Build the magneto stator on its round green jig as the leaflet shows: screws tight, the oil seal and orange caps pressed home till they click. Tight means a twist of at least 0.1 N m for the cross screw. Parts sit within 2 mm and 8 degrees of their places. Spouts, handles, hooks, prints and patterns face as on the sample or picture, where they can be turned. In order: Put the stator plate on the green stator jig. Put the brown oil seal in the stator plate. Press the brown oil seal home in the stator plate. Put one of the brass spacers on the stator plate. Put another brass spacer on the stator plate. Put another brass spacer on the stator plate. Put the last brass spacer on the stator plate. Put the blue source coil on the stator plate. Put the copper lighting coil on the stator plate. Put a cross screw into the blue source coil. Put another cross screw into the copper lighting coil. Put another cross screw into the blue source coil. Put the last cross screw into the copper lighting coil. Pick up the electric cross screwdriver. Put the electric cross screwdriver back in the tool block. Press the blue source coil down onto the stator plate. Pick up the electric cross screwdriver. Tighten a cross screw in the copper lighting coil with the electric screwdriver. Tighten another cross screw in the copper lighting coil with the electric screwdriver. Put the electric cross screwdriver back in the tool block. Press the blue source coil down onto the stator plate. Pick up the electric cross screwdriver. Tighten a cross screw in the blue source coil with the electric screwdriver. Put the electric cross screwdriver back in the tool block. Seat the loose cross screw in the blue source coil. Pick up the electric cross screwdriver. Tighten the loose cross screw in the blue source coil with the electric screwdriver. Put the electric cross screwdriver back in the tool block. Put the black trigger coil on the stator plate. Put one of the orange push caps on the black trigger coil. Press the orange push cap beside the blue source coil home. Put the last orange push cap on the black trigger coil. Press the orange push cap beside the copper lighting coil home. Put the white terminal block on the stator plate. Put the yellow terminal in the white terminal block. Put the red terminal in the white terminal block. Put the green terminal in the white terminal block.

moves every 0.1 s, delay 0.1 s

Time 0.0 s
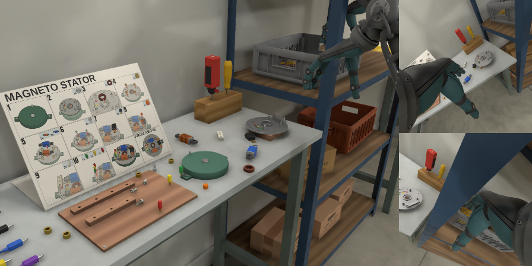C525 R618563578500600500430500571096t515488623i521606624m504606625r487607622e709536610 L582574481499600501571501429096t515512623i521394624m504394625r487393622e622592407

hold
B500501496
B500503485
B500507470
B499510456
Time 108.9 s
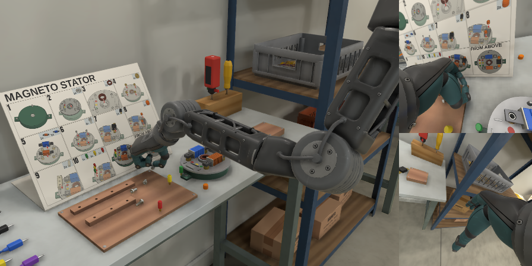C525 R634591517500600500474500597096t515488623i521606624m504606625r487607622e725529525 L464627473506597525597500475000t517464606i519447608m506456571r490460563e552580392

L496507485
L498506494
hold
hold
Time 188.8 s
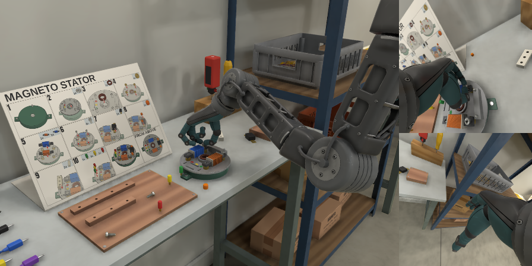C525 R634591517500600500474500597096t515488623i521606624m504606625r487607622e725529525 L499621495499600498592500462000t515464606i519445608m506455563r487436603e562587405

L500499499501494500500
L500499499501488500500e505503509
L500499500500485500500
L500499500500484500500
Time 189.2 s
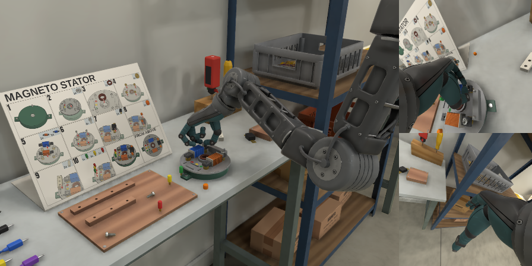C525 R634591517500600500474500597096t515488623i521606624m504606625r487607622e725529525 L499621495500600499597500475000t515464606i519445608m506455563r488435603e564588409

L501498500500484500500
L501498500500484500500
L500499500500485501500
L500499500500487501500
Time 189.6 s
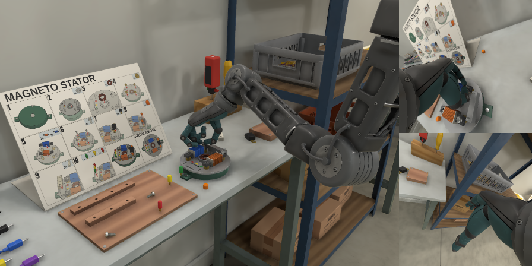C525 R634591517500600500474500597096t515488623i521606624m504606625r487607622e725529525 L499621495500600499600500498000t514464606i519446608m506455563r488435603e567590415

L500499500500498500500
L500499500500508500500
L500499500500508500500
hold
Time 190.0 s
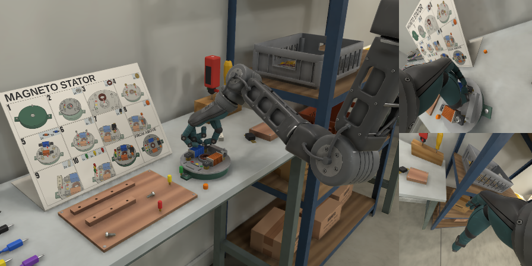C525 R634591517500600500474500597096t515488623i521606624m504606625r487607622e725529525 L499621495499600499600500495000t514464606i519446608m506455563r488435603e567590415

L500499500500501500500
hold
hold
Lr500505502
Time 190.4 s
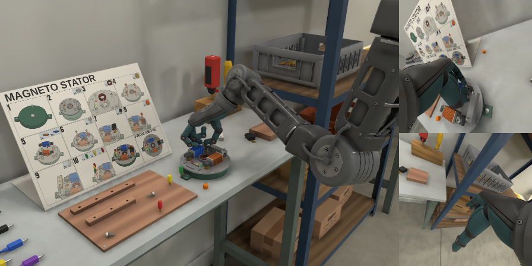C525 R634591517500600500474500597096t515488623i521606624m504606625r487607622e725529525 L499621495499600499600500494000t515464606i519446608m506455563r488435603e567589414

hold
Lr500493503
Li502510494r501491504
Lr501491504
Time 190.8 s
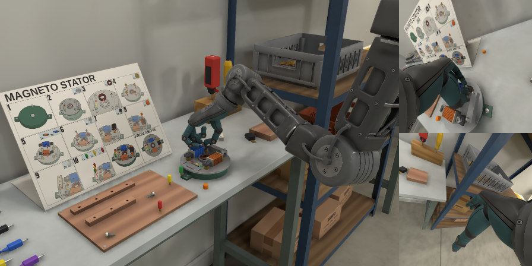C525 R634591517500600500474500597096t515488623i521606624m504606625r487607622e725529525 L499621495499600499600500494000t515464606i519446608m506455563r488432607e567589414

Lt504491495r500494503
Lr500494503
Lr499492503
Li501509494r499490502
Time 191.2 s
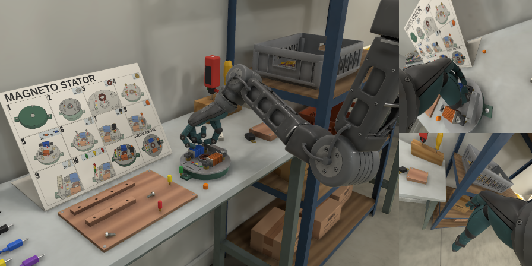C525 R634591517500600500474500597096t515488623i521606624m504606625r487607622e725529525 L499621495499600498600501494000t515464606i520446608m506455563r488428609e567589414

hold
hold
hold
hold
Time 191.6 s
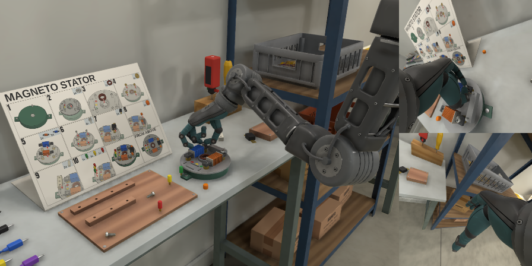C525 R634591517500600500474500597096t515488623i521606624m504606625r487607622e725529525 L499621495499600498600501494000t514464606i519446608m506455563r487423609e567589414

hold
L500500500501500498500
L500500500502500497500
L500500500503500496500
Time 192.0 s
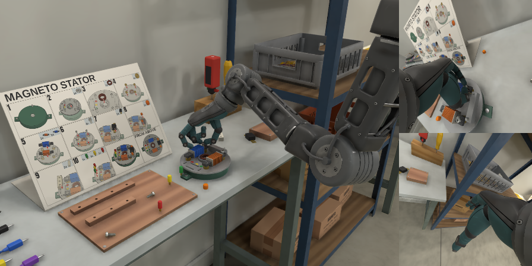C525 R634591517500600500474500597096t515488623i521606624m504606625r487607622e725529525 L499621495501600499600499494000t514464606i519446608m506455563r487422609e567589415

L500500499504500496500t504492496r501505503
L501500499504500496500r502505503
L501501500503500496500
L502502500503500496500i501507495r502505502
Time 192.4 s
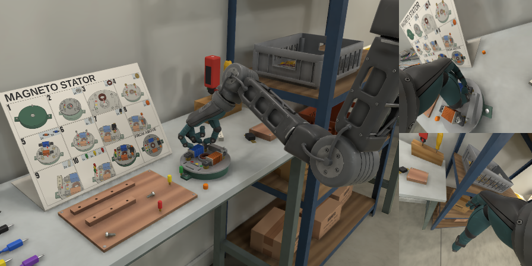C525 R633591517500600500474500597096t515488623i521606624m504606625r487607622e725529525 L499621495504600503600496493000t515465607i519446609m506455563r488426608e567589414

L502502500504500496500r501505502
Lt503493496r500505502
hold
hold
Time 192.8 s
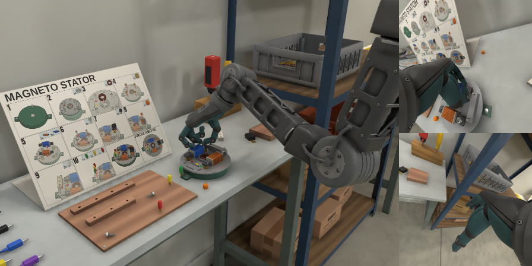C525 R633591517500600500474500597096t515488623i521606624m504606625r487607622e725529525 L499621495507600505600494493000t514465608i519447609m506455563r489431607e568590414

hold
hold
hold
L501502500503499497500
L501502500504499496500
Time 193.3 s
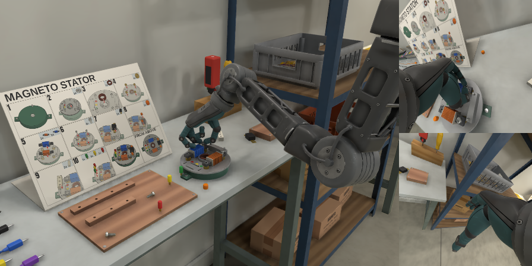C525 R633591517500600500474500597096t515488623i521606624m504606625r487607622e725529525 L499621495507600506600493493000t514465608i519447609m506455563r489431607e568590414

L502502499504499496500
L502503499504499496500
L502504500504499495500
L502504499504500495500r498492503
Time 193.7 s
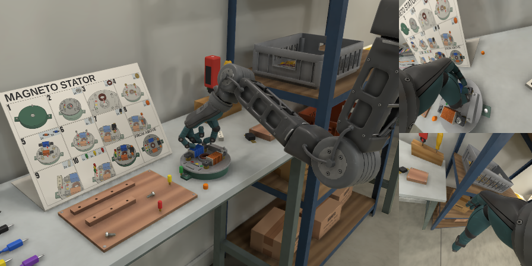C525 R633591517500600500474500597096t515488623i521606624m504606625r487607622e725529525 L499620495510599509599490493000t515465608i519446610m506455563r489432607e568590414

L502504499504500495500r497491503
L502504499504499496500
Lr497491503e500500496
Lr498492503
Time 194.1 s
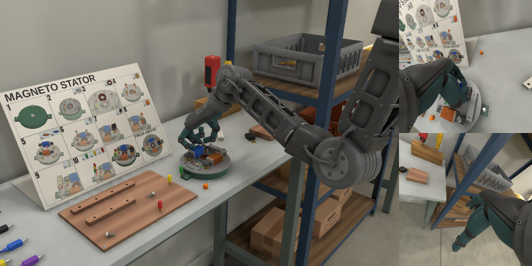C525 R634591517500600500474500597096t515488623i521606624m504606625r487607622e725529525 L499621496513598513599488493000t517459604i518445611m506455563r487429605e568590413

L500503498502500498500i501505496r499494503
Lr501496503
Lr502498503
Lr503500503
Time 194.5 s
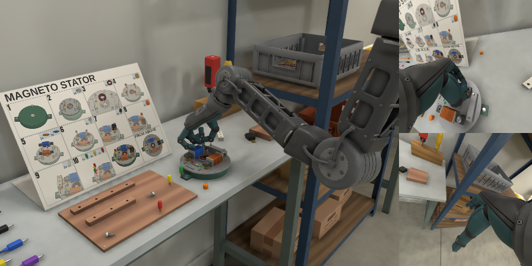C525 R633591517500600500474500597096t515488623i521606624m504606625r487607622e725529525 L499621495514598513599487492000t517458603i518445611m506455563r488429604e568590413

L501503499r502501502
Li501504497r501501503
Lr499500503
Lr498499503
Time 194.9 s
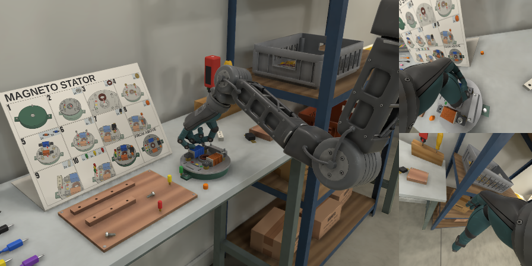C525 R633591517500600500474500597096t515488623i521606624m504606625r487607622e725529525 L499620495514598514599487492000t517458603i519447609m506455563r489431606e568590413

Lr497496503
Lr497494503
Lr497493503
Lr498492503
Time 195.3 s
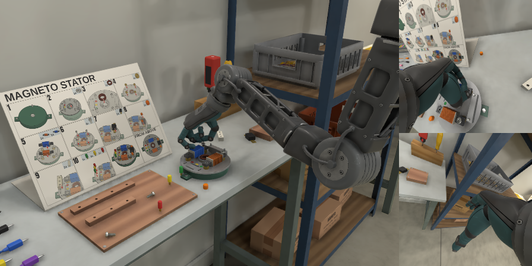C525 R633591517500600500474500597096t515488623i521606624m504606625r487607622e725529525 L499620496514598514599487492000t517458603i519447608m506455563r487430607e568590413

L501502497t500512503i498488499m500501508r502526477
L500496497499501499500r504529449
L499490497499504501500i499490500r504525455
L496486498497508505500r501505483
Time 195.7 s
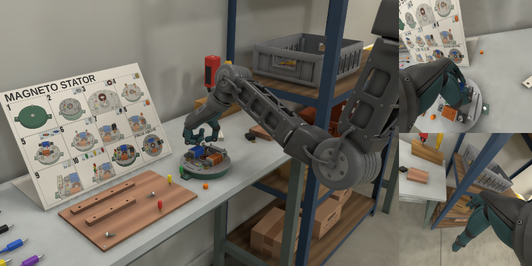C525 R634591517500600500474500597096t515488623i521606624m504606625r487607622e725529525 L499618495514598513599487490008t517469606i518436608m506456571r490459563e567589412

L496489496495511507500m500500502
L496491496494512508500m500500503
L496492496495512508500m500500503r500500502
L496493497495511507500
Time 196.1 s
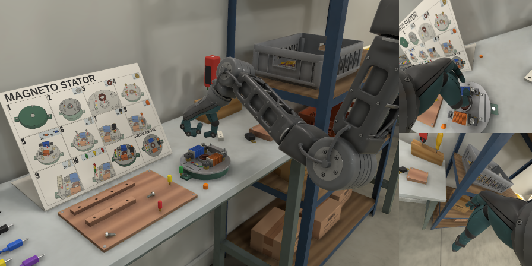C525 R634591517500600500474500597096t515488623i521606624m504606625r487607622e725529525 L497614493504600503596497474009t517470606i518435608m506457574r490460565e563588407

L497495498497508504500
L499498499
hold
hold
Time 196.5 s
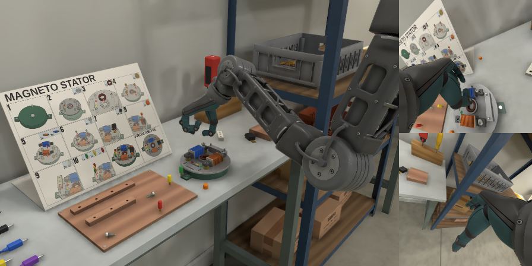C525 R634591517500600500474500597096t515488623i521606624m504606625r487607622e725529525 L496613492501600500594500467009t517470606i518435608m506456574r490460566e561587405

hold
L500500500500500501500
hold
hold
hold
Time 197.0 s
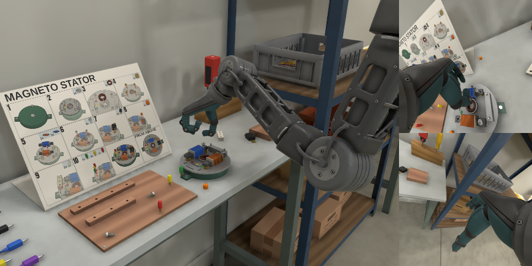C525 R634591517500600500474500597096t515488623i521606624m504606625r487607622e725529525 L496613492500600500594500467009t517470606i518435608m506456574r490460566e561587405

L498489496500501500500
L494480490500503500500
L485482477500508500500
L478492464499513499500
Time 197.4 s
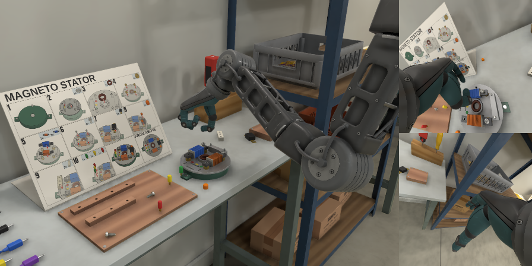C525 R634591517500600500474500597096t515488623i521606624m504606625r487607622e725529525 L493607488500600501592500462009t517470606i518435608m506456574r490460566e559585401

L475498455499515500500
L474499454500515500500
L474500454501516500500
L473500454500516500500
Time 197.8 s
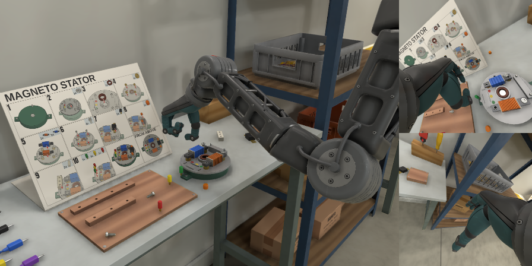C525 R634591517500600500474500597096t515488623i521606624m504606625r487607622e725529525 L482606469500600500581500442009t517470606i518435608m506456574r490460566e557579385

L473501454500515500500
L474500455500515500500
L474500455500516500500
L474500454500516500500
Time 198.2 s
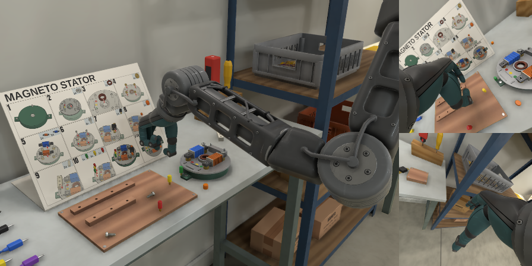C525 R634591517500600500474500597096t515488623i521606624m504606625r487607622e725529525 L471605449499600500566501425009t517470606i518435608m506456574r490460566e554571373

L474500454500516500500
L474501455500516500500
L474501455500516500500
L474501456500516500500
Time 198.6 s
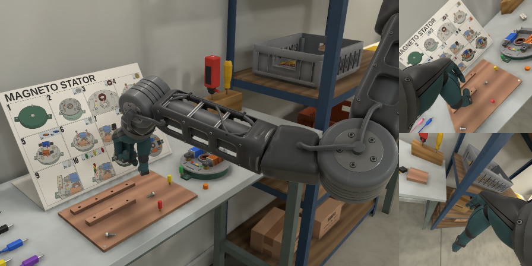C525 R634591517500600500474500597096t515488623i521606624m504606625r487607622e725529525 L460605430499600501546501411009t517470606i518435608m506456574r490460566e549564368

L476506458500515500500
L479513462500513500500
L483521469499511500500
L487527477499508500500
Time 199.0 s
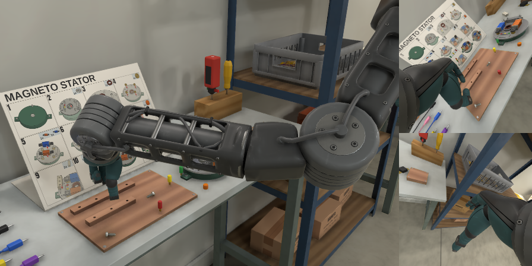C525 R634591517500600500474500597096t515488623i521606624m504606625r487607622e725529525 L450610414499600501528502404009t517470606i518435608m506456574r490460566e541559370

L492530486500505500500
L496531492500503500500
L499529496
L500523499499501501500
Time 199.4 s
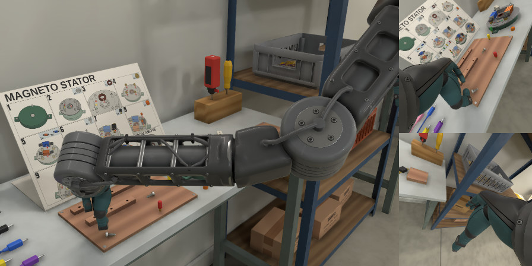C525 R634591517500600500474500597096t515488623i521606624m504606625r487607622e725529525 L448623410500600502523502403009t517470606i518435608m506456574r490460566e537560376

L500513500
hold
hold
hold
L500500500
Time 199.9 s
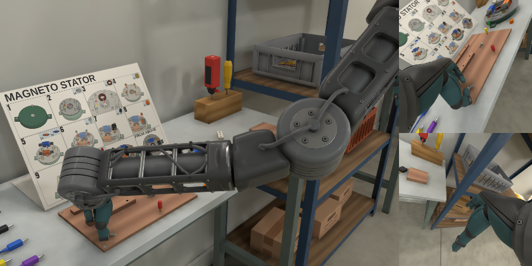C525 R634591517500600500474500597096t515488623i521606624m504606625r487607622e725529525 L448626410499600501523501403009t517470606i518435608m506456574r490460566e537561377

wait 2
L501505500500499500500
L502510501
L502512501
L501510500
hold
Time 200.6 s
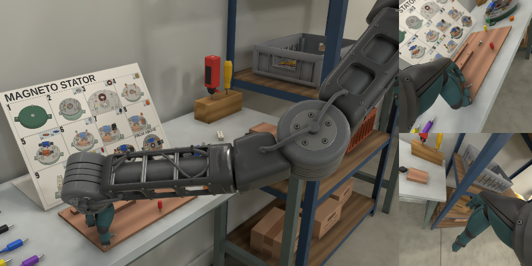C525 R634591517500600500474500597096t515488623i521606624m504606625r487607622e725529525 L448630410499600501523501403009t517470606i518435608m506456574r490460566e537562378

hold
hold
Lt500495500i500505500
hold
Li500505500
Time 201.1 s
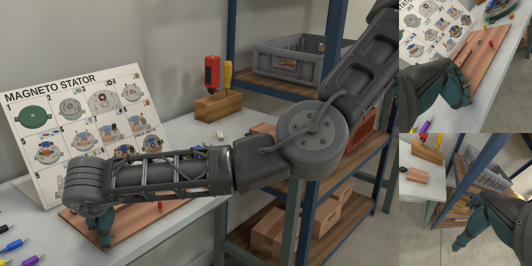C525 R634591517500600500474500597096t515488623i521606624m504606625r487607622e725529525 L448631410499600501523501403006t517468607i518438608m506456574r490460566e537562378

Li500505500
Lt500499500i500505500
Lt500503500i500505500
Lt500502499i500500499
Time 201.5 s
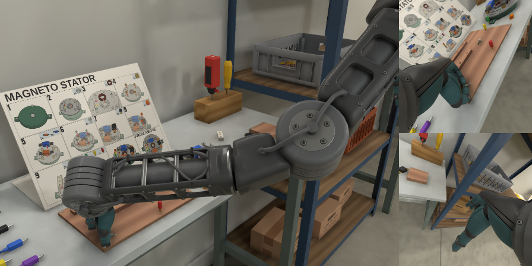C525 R634591517500600500474500597096t515488623i521606624m504606625r487607622e725529525 L448631410499600501523501403001t517466607i518443608m506456574r490460566e537562378

Lt500501499m500500498r500500499
Lt500498499i500501499r500500498
Lm500500498
hold
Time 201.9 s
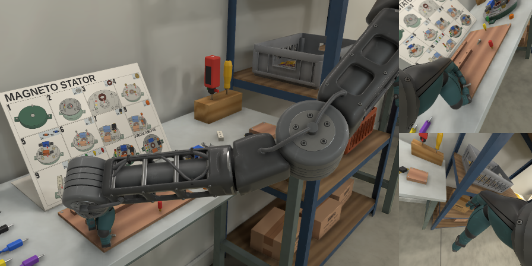C525 R634591517500600500474500597096t515488623i521606624m504606625r487607622e725529525 L448631410499600501523501403002t517467606i519443607m506456573r490460565e537562378

Lm500500499
Lr500500499
hold
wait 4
L500494500
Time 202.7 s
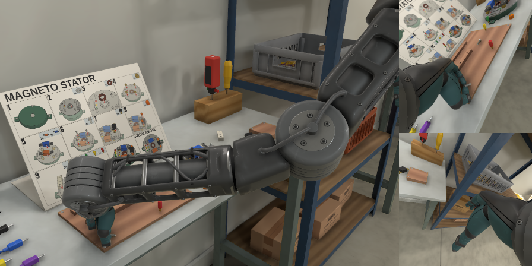C525 R634591517500600500474500597096t515488623i521606624m504606625r487607622e725529525 L448631410499600501523501403001t517466606i519444607m506456571r490460563e537562378

L500488500
L500486500
L500488500
L500492500
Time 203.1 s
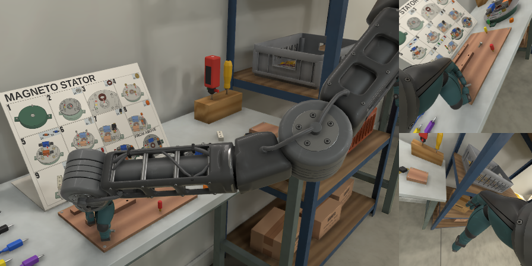C525 R634591517500600500474500597096t515488623i521606624m504606625r487607622e725529525 L448626410499600501523501403001t517466606i519444607m506456571r490460563e538562376

hold
hold
hold
L500488501500499500500
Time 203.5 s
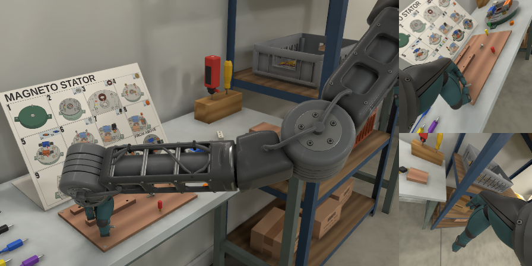C525 R634591517500600500474500597096t515488623i521606624m504606625r487607622e725529525 L448625410499600501523501403001t517466606i519444607m506456571r490460563e538561376

L501476503
L505469510498498503500
L510470519497495506500
L518479531495492509500
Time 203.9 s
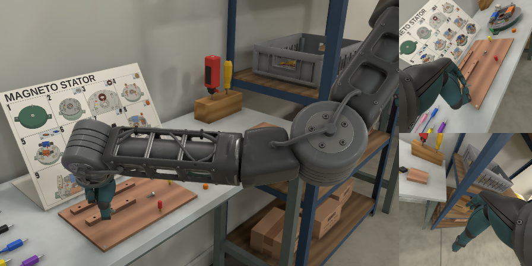C525 R633591517500600500474500597096t515488623i521606624m504606625r487607622e725529525 L450613414494600498527500404001t517466606i519444607m506456571r490460563e543561370

L522489541494491511500
L525496547494490512500
L526499548494490513500
L526501548493490513500
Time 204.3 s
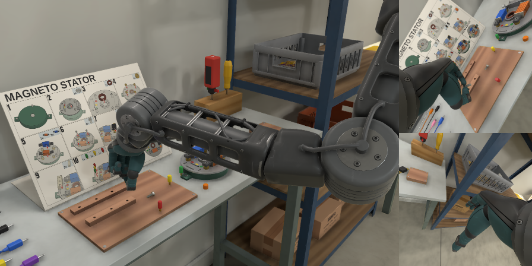C525 R634591517500600500474500597096t515488623i521606624m504606625r487607622e724529525 L460611432479597486541496409001t517466606i519444607m506456571r490460563e553566367

L525501548493490513500
L524500548493489514500
L525500547493489514500
L525501547493489514500
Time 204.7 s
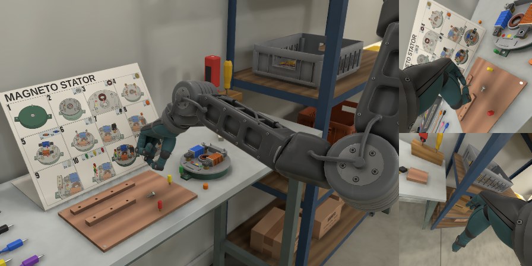C525 R634591517500600500474500597096t515488623i521606624m504606625r487607622e724529525 L471611451464589472556496417001t517466606i519444607m506456571r490460563e558575376

L524501546493489514500
L523501546493490513500
L523501546492490513500
L522505544492490513500
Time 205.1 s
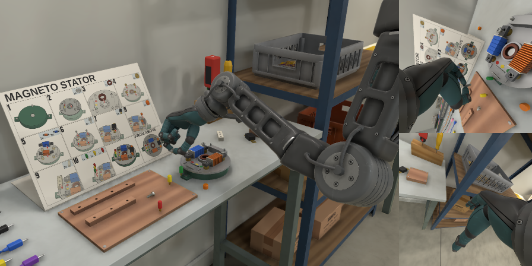C525 R634591517500600500474500597096t515488623i521606624m504606625r487607622e724529525 L481612470454577456569500427001t517466606i519444607m506456571r490460563e561584394

L520510539494491512500
L513516525496494508500
L506519511498497504500
L501513502
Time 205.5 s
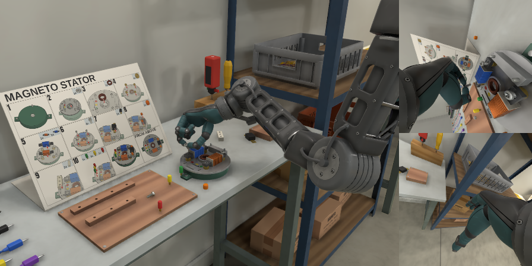C525 R634591517500600500474500597096t515488623i521606624m504606625r487607622e724529525 L486618481450568447575504434001t517466606i519444607m506456571r490460563e564588407

L500505500
hold
hold
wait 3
L500501500499500502500
